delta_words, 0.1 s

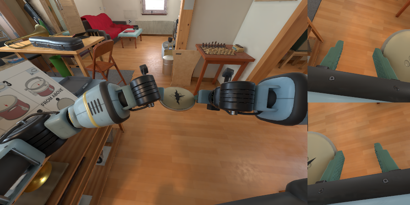R 229 312 353, 10 67 73, 99 -1 -13, 60. L -15 313 379, 4 68 74, 100 2 -6, 59. Base. Head -8 44. Camera 455, 0 69 72, 100 0 0

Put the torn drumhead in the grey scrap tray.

R left 9 up 1 ccw 1 tipleft 1 open 3 L right 10 up 1 near 3 cw 1 tipright 1 open 3 B505494507
